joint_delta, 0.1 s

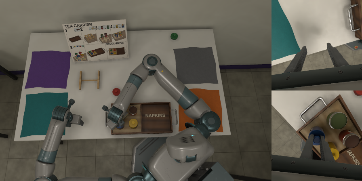R joints 95 1 -89 113 95 -89 107, 405 110 113, 0 0 -100, 8 -100 0, 21. L joints 98 54 -87 108 97 -97 7, 569 315 158, 0 0 -100, -74 -67 0, 67. Torso joints 637. Base. Camera 170 171 1417, 24 -20 -95, -64 -77 0

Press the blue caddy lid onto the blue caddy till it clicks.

R498500499501499501501479 L500500500499500500500500 B500500500
